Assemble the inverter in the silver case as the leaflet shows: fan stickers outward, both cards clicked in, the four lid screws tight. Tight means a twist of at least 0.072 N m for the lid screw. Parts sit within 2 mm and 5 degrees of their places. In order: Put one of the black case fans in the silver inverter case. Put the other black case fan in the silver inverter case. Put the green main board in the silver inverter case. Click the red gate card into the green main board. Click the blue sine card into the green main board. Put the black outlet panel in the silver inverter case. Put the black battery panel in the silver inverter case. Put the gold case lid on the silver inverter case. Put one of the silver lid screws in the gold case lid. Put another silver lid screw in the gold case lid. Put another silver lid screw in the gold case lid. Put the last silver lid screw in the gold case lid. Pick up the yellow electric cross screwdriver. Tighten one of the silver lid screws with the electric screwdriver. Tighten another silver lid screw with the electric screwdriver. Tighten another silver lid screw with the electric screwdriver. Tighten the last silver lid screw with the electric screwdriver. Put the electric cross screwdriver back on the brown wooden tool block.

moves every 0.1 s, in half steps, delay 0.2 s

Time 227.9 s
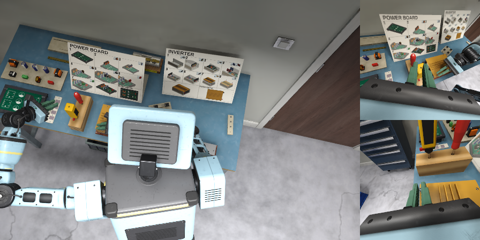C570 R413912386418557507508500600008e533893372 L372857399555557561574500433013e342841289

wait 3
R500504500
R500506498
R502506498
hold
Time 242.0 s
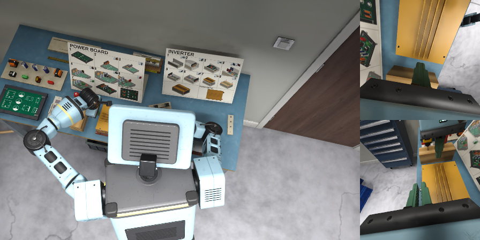C570 R444899379418557506508500600008e563892374 L412904405504600499478500402000e363842344

L489410484492500467500
L484420480492500465500
L478428475492500467500
L468444469492500467500
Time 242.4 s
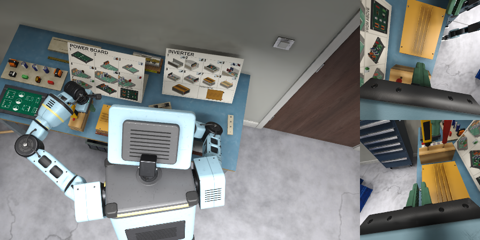C570 R444899379418557506508500600008e563891374 L409884402527596495478501402000e358837337

R496502501 L459458460490500465500
R479510508 L447476452490500465500
R458518515 L438488448492500467500
R439526521 L434494444492500467500
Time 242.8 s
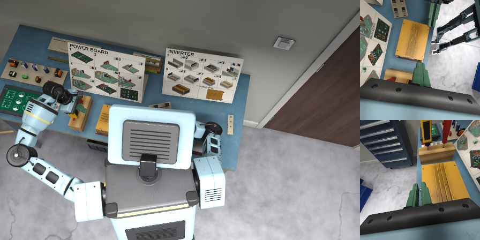C570 R443900380418557506508500600008e561892374 L401874393550586489478500402000e351839326

R431532524 L434494444490500467500
R433532524 L434494444490500467500
R437528523 L438494448492500467500
R448522519 L450496456493500473500
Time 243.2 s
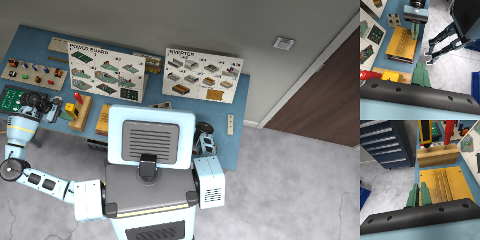C570 R428907385418557506508500600008e548893374 L386873380570570485479500402000e346843312

R464516512 L462496466495500481500
R483508507 L481498483
L495500497500500498500
hold
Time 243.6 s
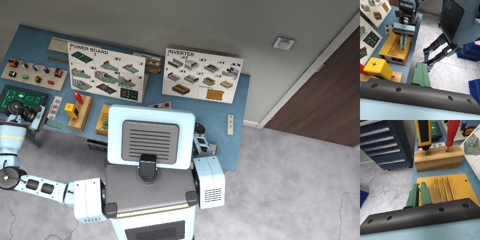C570 R420910388418557507508500600008e540893374 L377872373580558483479500402000e344845306

L500500500
hold
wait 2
R485502496
R470506493
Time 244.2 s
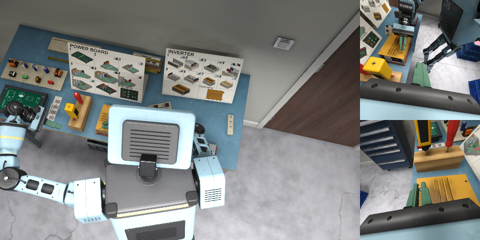C570 R420910388418557507508500600008e540893374 L377872373580558483479500402000e344845306

R466506494
R473506494
R483506497
R494508499
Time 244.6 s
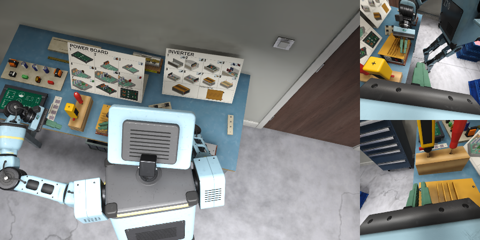C570 R414911386418557507508500600008e534892372 L377872373580558483479500402000e344845306

R500506498
hold
hold
hold
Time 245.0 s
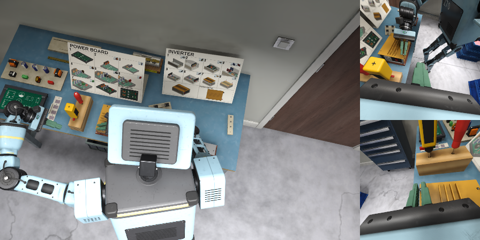C570 R413913386418557507508500600008e534893372 L377872373580558483479500402000e344845306

hold
R500502500
R500508500
R500512500
R500508500
R500504500
hold
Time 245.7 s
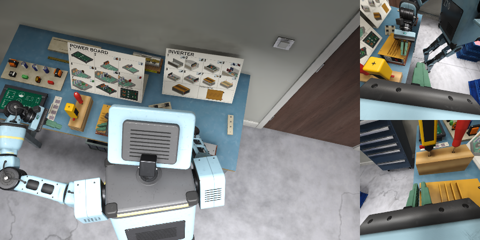C570 R413914386418557507508500600008e534894371 L377872373580558483479500402000e344845306

hold
hold
R500502500
R500504500500500500515
R500502500500500500513
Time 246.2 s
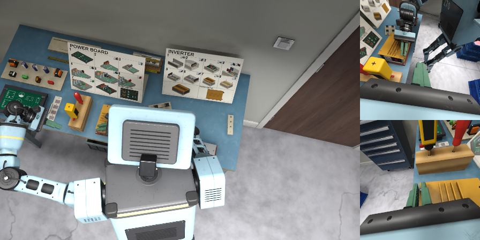C570 R413915386418557507508500600008e534894371 L377872373580558483479500402000e344845306

hold
hold
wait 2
R500486500
R502470502
